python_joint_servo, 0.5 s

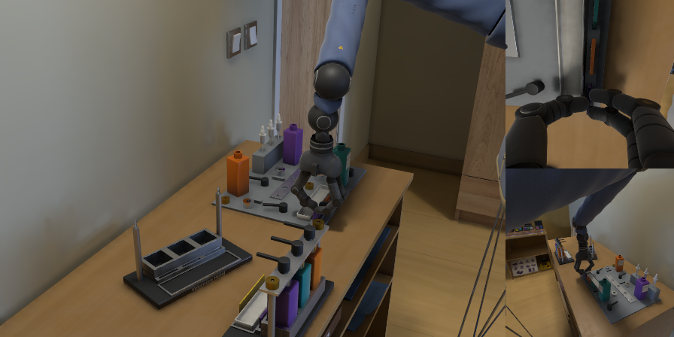R joints 113 5 -123 112 -54 10 23, 616 102 44, 0 -1 -100, -99 15 0, 0, tips 0 -12 158, 15 8 160, -15 8 160. Torso joints 625. Base. Camera 366 1506 841, 27 -86 -43, -95 -30 1
arm.servo_j([1.965, 0.082, -2.152, 1.954, -0.938, 0.174, 0.393])
arm.gripper.move(0.000)
arm.move_thumb(0.000, -0.012, 0.158)
arm.move_index(0.015, 0.008, 0.160)
arm.move_middle(-0.015, 0.008, 0.160)
torso.move(0.625)
base.move(0.000, 0.000, 0.000)

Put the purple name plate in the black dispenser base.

arm.servo_j([1.961, 0.078, -2.161, 1.952, -0.930, 0.168, 0.393])
arm.gripper.move(0.001)
arm.move_thumb(0.000, -0.006, 0.155)
arm.move_index(0.015, 0.003, 0.158)
arm.move_middle(-0.015, 0.003, 0.158)
torso.move(0.651)
